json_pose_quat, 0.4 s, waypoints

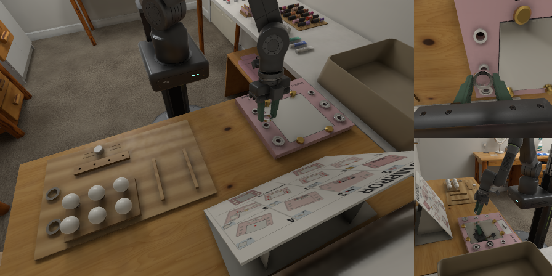R 521 191 77, 27 0 -96, -1 100 0, 36. Base. Camera 858 -136 553, -56 19 -81, 36 93 -3
{"arm": {"position": [0.521, 0.191, 0.077], "rotation": [0.138, -0.005, 0.990, 0.001], "gripper": 0.036}, "base": [0.000, 0.000, 0.000]}

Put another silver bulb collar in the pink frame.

{"arm": {"position": [0.522, 0.196, 0.074], "rotation": [0.139, -0.006, 0.990, 0.002], "gripper": 0.026}}
